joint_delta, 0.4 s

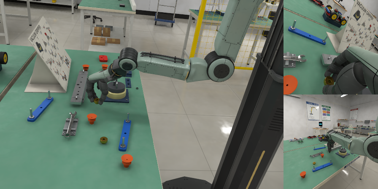R joints -7 -2 96 -23 -62 38, 573 1 861, 4 -2 -100, 90 -44 5, 18, tips 19 36 149, 31 73 151, 7 74 149, -13 52 68. Torso joints 790. Base. Camera 316 927 1432, 6 -87 -48, -98 -13 11

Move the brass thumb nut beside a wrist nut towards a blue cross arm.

R359438547418432671485t503520494i498488496m500493497r500500500
